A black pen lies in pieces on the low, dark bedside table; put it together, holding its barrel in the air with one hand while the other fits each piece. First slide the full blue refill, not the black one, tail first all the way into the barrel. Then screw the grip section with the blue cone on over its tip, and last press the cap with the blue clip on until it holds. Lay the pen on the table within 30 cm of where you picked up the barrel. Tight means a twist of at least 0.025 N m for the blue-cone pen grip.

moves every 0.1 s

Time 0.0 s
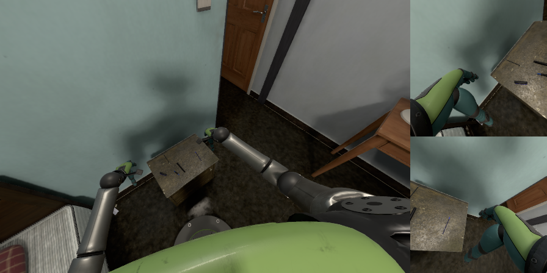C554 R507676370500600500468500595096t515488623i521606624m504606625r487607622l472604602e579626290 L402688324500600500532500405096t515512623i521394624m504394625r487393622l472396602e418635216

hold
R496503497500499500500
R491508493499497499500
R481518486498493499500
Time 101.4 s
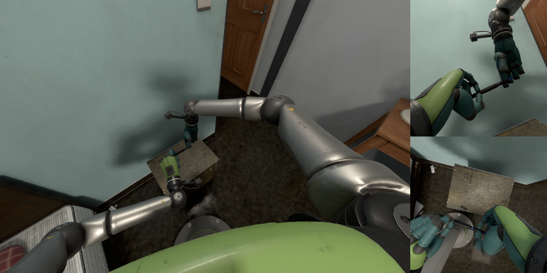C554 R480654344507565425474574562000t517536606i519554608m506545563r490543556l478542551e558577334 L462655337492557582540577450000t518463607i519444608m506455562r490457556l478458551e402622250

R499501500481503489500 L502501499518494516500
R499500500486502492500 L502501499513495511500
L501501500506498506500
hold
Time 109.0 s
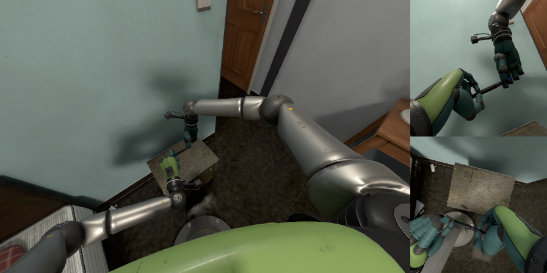C554 R480654344509561421477578558000t517536606i519553608m507546563r490542556l478542551e557577334 L462655337490551586536582455000t518463607i519444608m506455562r490457556l478458551e402621250

R499501500481503489500 L502501500518495514500
R499500500488502492500 L502501500512496510500
R499500499495501497500
L500500500
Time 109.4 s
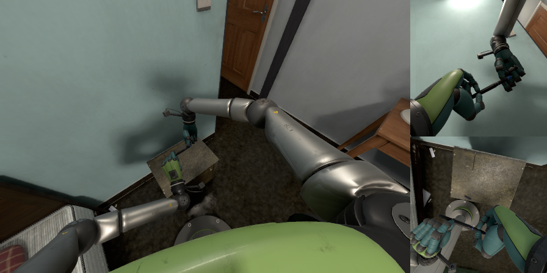C554 R480653343511547412486588545000t517536606i519553608m507546563r490542556l478542551e546579332 L462654337481536591528591470000t518463606i519444608m506455562r490457556l478458551e408624252

hold
Rr500501500
Rt501506497i501494496
Rt500499500i500499500r500499500
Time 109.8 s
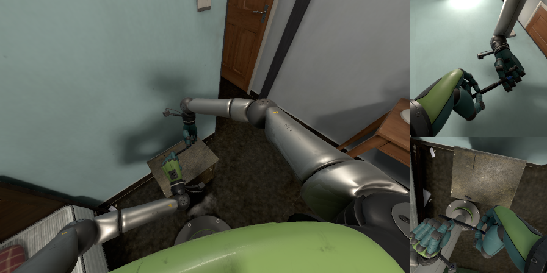C554 R479653343511547412486588545000t517536606i519553608m507546563r490543556l478542551e546580332 L462654337481536591528591470000t518463606i519444608m506455562r490457556l478458551e408624252

Ri500501500r500499500
Rt500498500i500502500
Rt500498500i500503500
Rt500496500i499504500 Lt501491496i502510493
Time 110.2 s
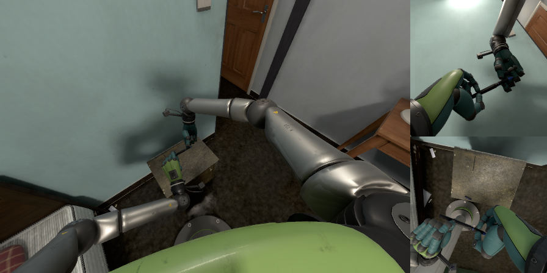C554 R479653343511547412486588545002t517533606i519556609m507546563r490542556l478542551e546580332 L462654337481537591528591469000t518463607i519444608m506455562r490457556l478458551e408624252

Rt500492501i499511499m500499505r500498502l500499501 Lt500495498i501507495
Rt500492500i499511499m500498507r500499506l501498505
Rt500496500i499508499m500498507r500499506l500498504 Lt501495498
Rm500499507
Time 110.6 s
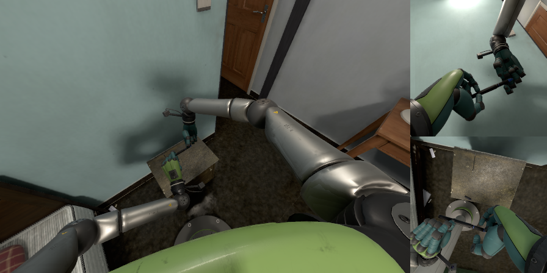C554 R479653343511547413486588546014t517526606i518567608m507544569r490540561l478540555e546580332 L462654337481537591528591469000t517463607i519444607m506455562r490457556l478458551e408624252

Rr500500502l501498503
Rr500500502
Rr500500502
Rm500500501r500500502l500500502
R500499501505499502500r500500502 L500500500496502497500
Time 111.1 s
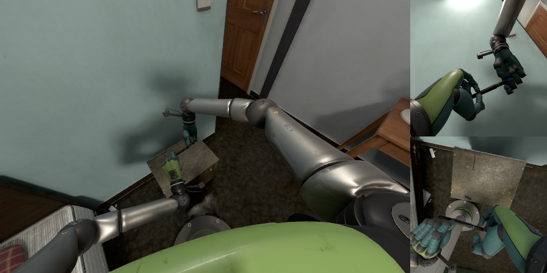C554 R479653343511547413486588546014t517526606i517567608m507543574r490540564l479538558e546580332 L462654337481537591528591469000t518464607i519444607m506455562r490457556l478458551e408624252

R500498503512498507500 L499500501489504491500
R500496503519497512500l500501501 L498499501482505486500
R501495502524497514500 L499499501477506482500e475486496
R501494501526497516500 L499499502475506481500t501494497i502508495e475484499
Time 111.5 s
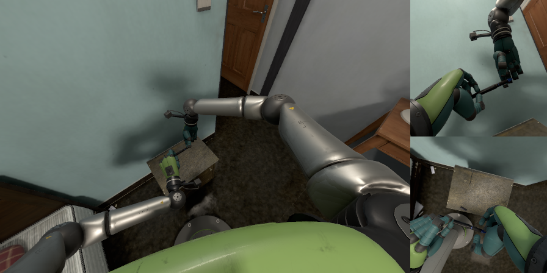C554 R479653345507566425474574563014t517526606i517567608m507543574r490540566l479538559e560576334 L462655337494556582539577450000t518464607i519444607m506455562r490457556l478458551e400620250

R501493500527496517500 L498498502474505480500e476483499
R501495498527496516500 L499499501474505480500i501507496e478482501
R502496497527496517500 L499500501474505480500i501508495e478479504
R502498496526495517500 L499501501474505480500t501492496i501509494e480478507
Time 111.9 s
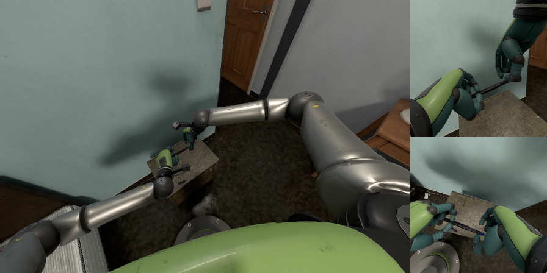C554 R479652346488592463454528584014t517526606i517567608m507543574r490540566l479539559e577573332 L463656337525583550552532421000t518463607i519444607m506455562r490457556l478458551e390612250

R502499496527495517500 L499500502473504479500t501491495i502510493e481476509
R501500495528496515500e531538474 L498501501473504482500t501489495i502511493e484475513
R502501496529497513500 L499501501473505485500t501488494i503512492e488475517
R503501497529498511500 L499501501473505486500t501486493i502514490e492476519
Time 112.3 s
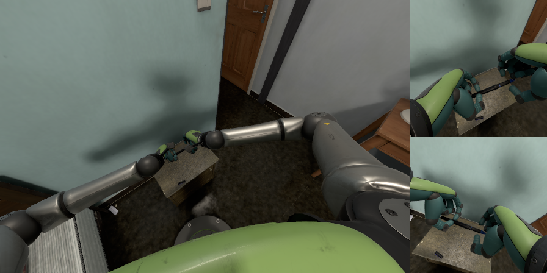C554 R479651345470595495447487584014t517526606i517568608m507543574r490540566l479539559e590587322 L464656336548586519550490414000t518463607i521444608m506455562r490457556l478458551e384602256

R502501498529498511500 L499501501473506487500i501514490
R502502498529499511500 L499501501474506488500
R502504498529500511500e508539463 L500501501475506488500t502487493
R503504498528501511500e503537462 L500501500476507488500
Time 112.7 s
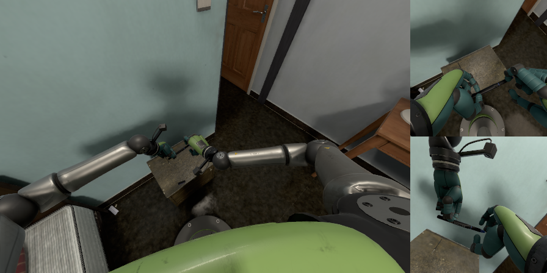C554 R479651345453580538451441564014t517526606i517568608m507543574r490540566l479539559e596604307 L464656335565572478535445424000t518463607i519444608m506455562r490457556l478458551e383595264

R503505499527502511500e498534465 L501501500476507487500t502488494i502513491
R503506499527502511500e492528474 L501501500476507487500t501492496i501510493
R501506498526503511500e486521484 L501502500478507488500t501494498i501507495
R500505498523503510500 L501501500481507489500
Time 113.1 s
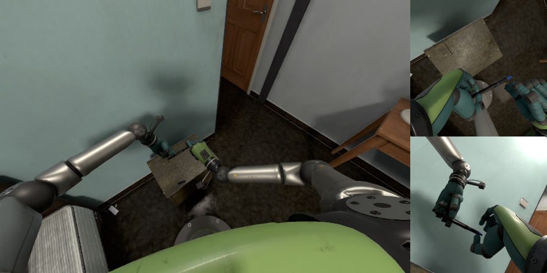C554 R480651345444555562462416540014t517526606i517568608m507543574r490540566l479539559e594615296 L464656334572550452517420443000t518463607i519444608m506455562r490457556l478458551e390595272

R500503498515502507500 L501500500488505493500
R500501500506501503500 L500500500495502497500
hold
hold
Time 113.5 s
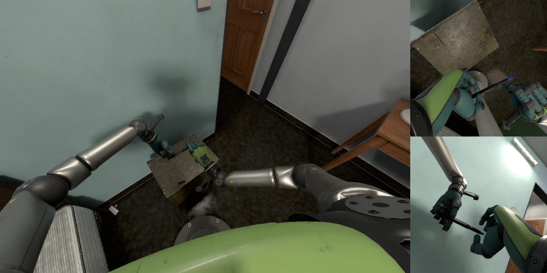C554 R480652345441538572470408524014t517526606i517568608m507543574r490540566l479539559e590618295 L464655334573535441507411455000t518463607i519444608m506455562r490457556l478458551e394596275

hold
hold
R496501503t500504500i500496500
R493503506t501505500i501495500
R495502505
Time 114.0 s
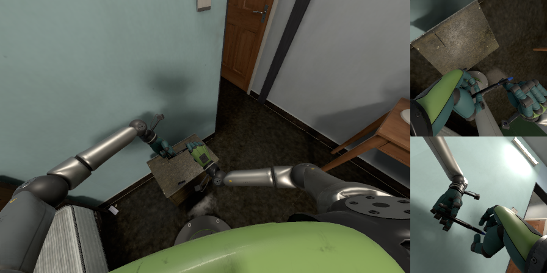C554 R478652346441538572470408524010t517529606i518565608m507543574r490540566l479539559e589619296 L464655334573535441507411455000t518463607i519444608m506455562r490457556l478458551e394596275

Ri500495500
Ri500495500
R500500500t499501500i500495500
Rt500503500i501495500
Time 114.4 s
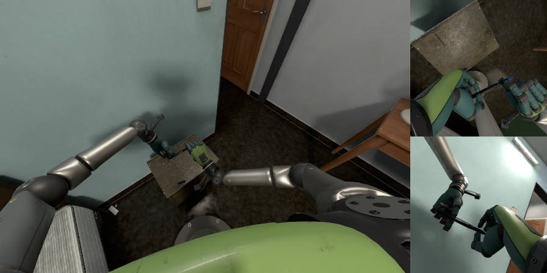C554 R478652346441538572470408524005t518532606i518560608m507543574r490540566l479539559e588619296 L464655334573535441507411455000t518463607i519444608m506455562r490457556l478458551e394596275

Rt500504500i501495500
Rt500504500i501495500
R500500500499500499500t500503500i501495500 L500500500501500501500
R500500501492499497500t500501498i500497498 L500500500507497504500
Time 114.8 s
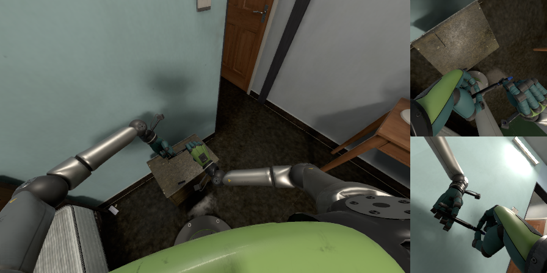C554 R478652346442539571470408525000t518535607i519555609m507543574r490540566l479539559e588619296 L464655334573536442507411455000t518463607i519444608m506455562r490457556l478458551e394596275

R500500502484498494500t501507495i501493494m500500497r500500498l500501498 L500499500514494507500
R499498501479498491500t501512492i502489491r500500497l501500497 L500498499519493510500
R500498501476498489500t501513493m500500497l501500497e513485510 L500498499522493512500
R500498501474498490500t501513493i502488493m500500497r500500497l501501498e509480518 L500498499523493512500
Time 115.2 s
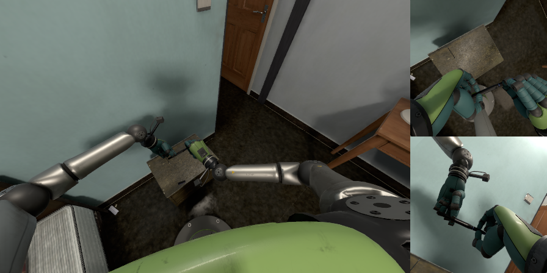C554 R478653347446561558460420546000t518536605i519553607m507543572r490540564l479539557e594614298 L464656334572556458522425438000t518463607i519444608m506455562r490457556l478458551e386594268

R499499501474499491500i502488493m500500497r500500497l501500498e503474528 L500499499522493511500i501508495
R499500501473499490500m500500497l500500498e498467536 L500499498523493511500i501507495
R499500501471500489500i502487492m500500497r500500497l500500498e494462538 L500499499524494512500t501493497i502508495
R500500501471500489500e490461536 L501499499525494513500t501492496i502509494
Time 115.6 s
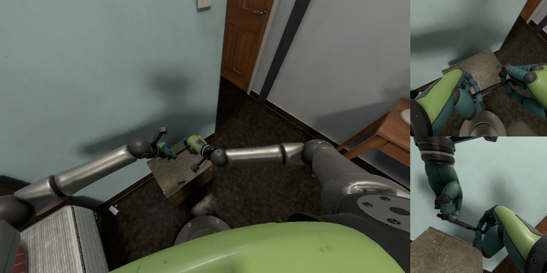C554 R478654346458588523449456574000t517536606i519553608m507543568r490540560l479540554e593601312 L464656335561579493542460418000t518463607i519444608m506455562r490457556l478458551e382595261

R500501501471501490500t502513493m500500497r500501497l500501498e486460534 L501500499525494513500t501493497i502508495
R499501501472502488500 L501500499525494513500t501492496i501510494
R499501501473503486500 L501499500526495514500t501490495i502511493
R499500501474504485500m500501498r499501498l500501498 L501499500525496515500t501488494i502512492
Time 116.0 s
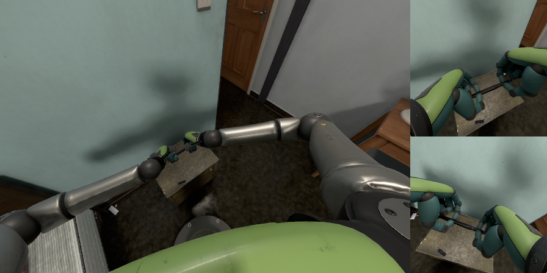C554 R478654345474596486447498585000t518536606i519553608m507543565r491541558l479541552e586584325 L464656336543586528553502415000t518463607i519444608m506455562r490457556l478458551e385604254

R499500501474504484500 L501500499525496517500t501487493i503513491
R499501500475504484500 L501501499524496518500t501486492i503514490e517521492
R499501500475504485500m500501499r500502499 L501501499524496519500e518519496
R500501500475504485500 L501501499524496519500e520518497
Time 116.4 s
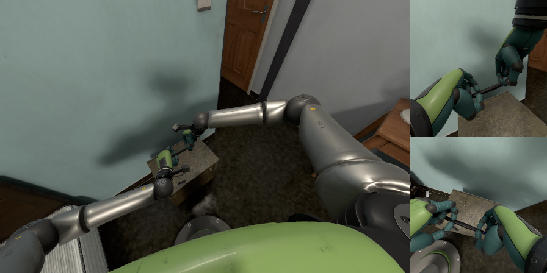C554 R479655345494588452457541581000t518536606i519553608m507545563r490542556l478541551e572575333 L463655337519578560551545426000t518463607i519444608m506455562r490457556l478458551e392614251

R499500501475504485500 L501501499524495518500e521518499
R499500500475504485500 L501501499524495518500e523516502
R499501500475504485500 L501502499523494518500e524515504
R499501500478504487500 L502502499521495516500
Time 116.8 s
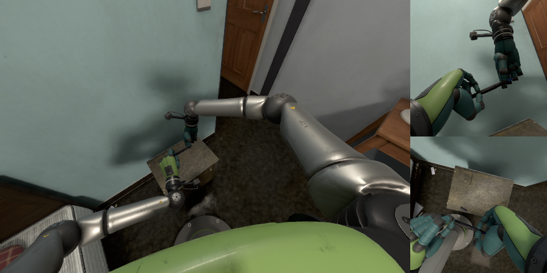C554 R479654344508563423476576560000t518536606i519553608m507545563r490543556l478541551e556576334 L463654337495553585539579453000t518463607i519444608m506455562r490457556l478458551e402621251

R499501500482503489500 L502501499517495514500
R499500499488502493500 L502501499511497510500
R499500499495501497500 L500501500504499504500
hold
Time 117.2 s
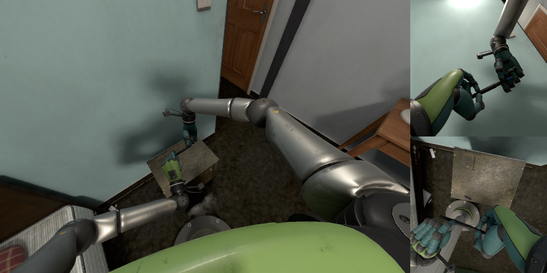C554 R479653343511547412486588545000t517536606i519553608m507545563r490543556l478541551e546579333 L463654337484536592529591469000t518463607i519444608m506455562r490457556l478458551e407624252

L500501501
Rt502512494i503488492
Rt501505498i501494497
Rt500499500i500500501
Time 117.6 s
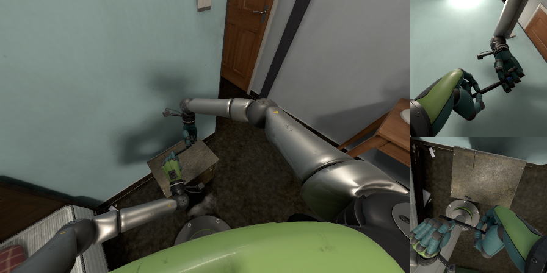C554 R479653343511547412487588545000t517536606i519553608m507545563r490543556l478541551e546579333 L463654337484536592529591469000t518463607i519444608m506455562r490457556l478458551e407624252

Ri500501500
Rt500498500i500502500
Rt500497500i500503499 Lt502487493
Rt500496500i499505499m500500501 Lt501492496i501510493
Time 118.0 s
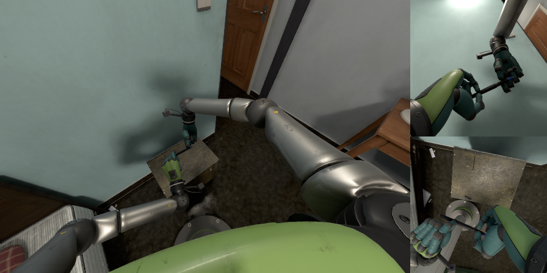C554 R479653343511547412486588546002t517534606i519555609m507545563r490543556l478541551e546579333 L463654337484537592529591469000t518463607i519444608m506455562r490457556l478458551e408624252

Rt500491500i499511499m500499505r500499502l501498503 Lt501495498i501507495
Rt500492501i499511499m500498507r500498506l500498505
Rt500496500i499508500m500498508r500498505l500499504
Rm499500506r500497504l500499506
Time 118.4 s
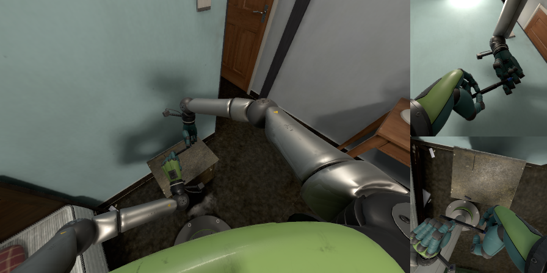C554 R479653343511547412486588546014t517525607i518566607m507543568r490541559l478540554e546579333 L463654337484537592529591469000t518463607i519444608m506455562r490457556l478458551e407624252

Rm499500504r500498504
hold
R500499501506499503500 L499500500495501496500
R500497503513498508500m500500501r500501501 L499500501488503490500
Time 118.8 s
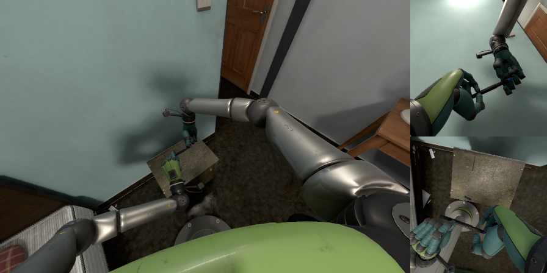C554 R479653343511550414485586549014t517526606i517568608m506543573r490539564l478539559e548579333 L463654337486540591531589466000t518463607i519444608m506455562r490457556l478458551e407623252

R500496503520498512500r500501501 L499499501482505485500e479489496
R501495502525497515500r500501501 L498499501477506482500e474485497
R501493501527497516500r500501501 L498498502474506480500t500494497e474483497
R501494500526497516500r500500501 L499499501474506480500e476482498
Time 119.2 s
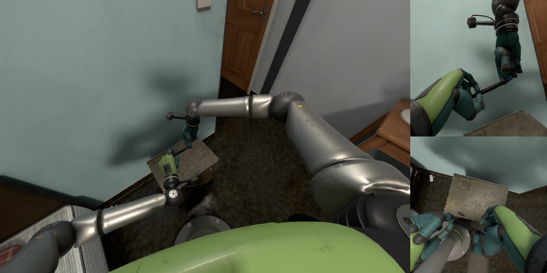C554 R479652346501578438467559573014t517526606i517568608m506543574r490540565l478539559e565574334 L463655337507568573547562438000t518463607i519444608m506455562r490457556l478458551e397618250

R501495498526496516500 L498499501475506480500t500493497i501508495e477481501
R502497496527496516500 L498500501474505480500t501492496i502509494e479479504
R502499495527496517500 L499500502473505481500t501490495i502511493e481477509
R502500496527496517500 L499501502473505483500t501489494i503512492e483475513
